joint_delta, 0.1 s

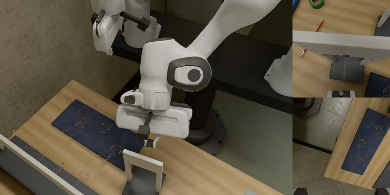R joints -5 -20 20 133 10 64 87, 494 -216 331, 3 5 -100, 97 23 4, 80. L joints 47 30 -15 101 -41 33 -104, 686 -7 187, 58 18 -80, 19 -98 -9, 1. Camera 1012 138 851, -55 -27 -79, -43 90 -1

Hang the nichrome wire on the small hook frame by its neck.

L487517528452543593420504
